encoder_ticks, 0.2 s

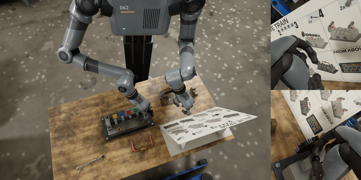R joints 18 39 -65 117 17 -52 25, 409 17 931, 1 1 -100, 62 79 2, 1, tips 17 33 107, 25 58 110, 6 44 69, -13 40 61. L joints -10 13 -10 129 159 96 -125, 440 222 994, 3 1 -100, -66 -76 -2, 11, tips 17 -27 108, 26 -65 109, 6 -44 75, -13 -40 67. Torso joints 829. Base. Camera 720 -26 1819, -43 0 -90, 1 100 0
2258,2490,1306,3379,2241,1457,2335,1,17,33,107,25,58,110,6,44,69,-13,40,61,1933,2199,1930,3521,3856,3140,625,11,17,-27,108,26,-65,109,6,-44,75,-13,-40,67,829,0,0,2048

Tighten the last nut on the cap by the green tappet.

2210,2459,1325,3378,2151,1417,2413,0,20,52,96,23,37,94,6,44,67,-13,40,59,1933,2199,1928,3521,3854,3141,626,11,18,-26,108,26,-65,109,6,-43,74,-13,-40,67,829,0,0,2048
